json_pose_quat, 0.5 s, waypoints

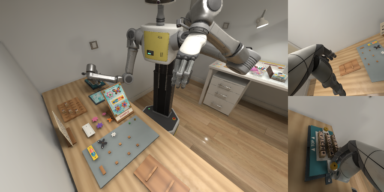R 373 -542 50, 0 0 -100, -79 -61 0, 30, tips 15 28 134, 26 74 135, 7 74 135, -11 45 63. L 593 357 473, 0 0 -100, -100 0 0, 104, tips 9 10 133, 25 -112 135, 7 -113 135, -11 -113 131. Base. Camera 1015 460 712, -65 -43 -63, -53 85 -4
{"right": {"position": [0.373, -0.542, 0.050], "rotation": [0.001, -0.898, 0.440, -0.002], "gripper": 0.030, "thumb": [0.015, 0.028, 0.134], "index": [0.026, 0.074, 0.135], "middle": [0.007, 0.074, 0.135], "ring": [-0.011, 0.045, 0.063]}, "left": {"position": [0.593, 0.357, 0.473], "rotation": [0.002, 0.707, -0.707, -0.001], "gripper": 0.104, "thumb": [0.009, 0.010, 0.133], "index": [0.025, -0.112, 0.135], "middle": [0.007, -0.113, 0.135], "ring": [-0.011, -0.113, 0.131]}, "base": [0.000, 0.000, 0.000]}

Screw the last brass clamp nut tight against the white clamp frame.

{"right": {"rotation": [-0.001, -0.997, 0.079, 0.001], "gripper": 0.033, "thumb": [0.014, 0.026, 0.133], "index": [0.026, 0.076, 0.135], "middle": [0.007, 0.075, 0.136], "ring": [-0.011, 0.043, 0.071]}, "base": [0.000, 0.000, -0.001]}
